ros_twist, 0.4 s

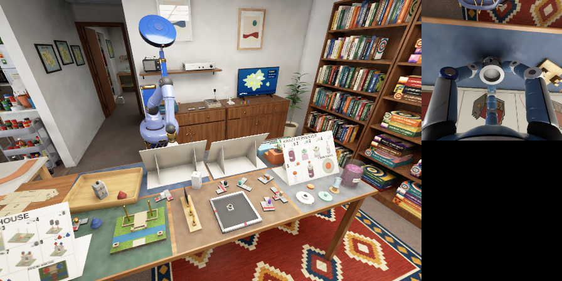R 401 104 32, 0 -1 -100, 46 89 -1, 38, tips 0 -27 147, 24 14 147, -23 13 146. Base. Camera 1598 16 801, -84 28 -47, 32 95 -2

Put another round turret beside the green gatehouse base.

twist: {linear: {x: -0.009, y: -0.013, z: 0.055}, angular: {x: 0.00, y: 0.00, z: 0.00}}
gripper: {position: 0.023}
thumb: {thumb_x: 0.000, thumb_y: 0.000, thumb_z: 0.000}
index: {index_x: 0.000, index_y: 0.000, index_z: 0.000}
middle: {middle_x: 0.000, middle_y: 0.000, middle_z: 0.000}
cmd_vel: {linear: {x: 0.000, y: 0.000}, angular: {z: 0.000}}
